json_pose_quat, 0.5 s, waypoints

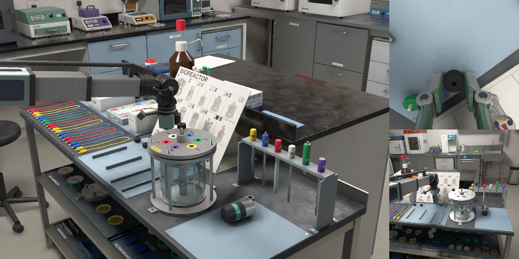R 783 -115 830, 0 0 -100, 66 75 0, 25. Base. Camera -18 -1361 1501, 55 75 -38, 80 -60 -2
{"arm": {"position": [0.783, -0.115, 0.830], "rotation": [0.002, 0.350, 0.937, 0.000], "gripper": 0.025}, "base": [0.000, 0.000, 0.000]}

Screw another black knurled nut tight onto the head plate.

{"arm": {"position": [0.749, -0.154, 0.911], "rotation": [0.001, 0.048, 0.999, 0.001], "gripper": 0.000}}
